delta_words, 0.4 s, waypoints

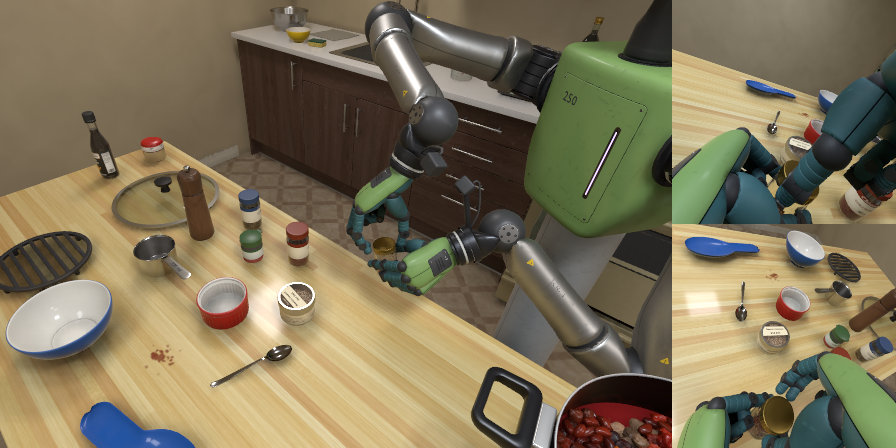R 93 444 521, 22 97 -13, -98 22 1, 45, tips 15 16 125, 23 75 125, 6 76 126, -10 40 66, -21 39 60. L 83 487 513, -72 50 47, 54 -1 84, 18, tips 21 -14 123, 17 -50 125, 6 -45 62, -10 -43 56, -22 -42 51. Camera 581, 1 61 79, 100 -2 0

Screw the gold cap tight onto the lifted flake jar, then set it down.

R right 8 down 1 near 1 tipaway 4 ccw 1 tipleft 1 close 3t500502500i501500500m500499500r499500500l501500500 L right 0 close 15t499465491i507531483m500500500r500500500l500500500
